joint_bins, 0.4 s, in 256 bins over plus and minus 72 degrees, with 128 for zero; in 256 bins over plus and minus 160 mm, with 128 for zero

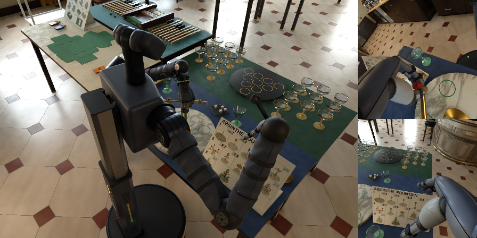R joints 0 68 58 119 107 -105 38, 326 -391 522, 0 50 -87, 100 0 0, 96, tips 15 -12 123, 21 106 124, 4 106 125, -13 107 122, -28 104 102. L joints 35 35 -39 129 86 -92 -37, 322 72 269, 1 -4 -100, 33 94 -3, 7, tips 15 -34 124, 23 -54 124, 6 -59 124, -10 -43 56, -22 -42 51. Torso joints 777. Base. Camera -269 -760 1193, 40 59 -70, 84 -55 2

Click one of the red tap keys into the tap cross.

128 128 129 129 129 127 129 255 128 128 128 128 128 128 128 128 128 128 128 128 128 128 128 131 128 129 130 131 126 132 0 129 127 128 128 129 128 128 127 129 128 128 128 128 128 128 128 128 128 128
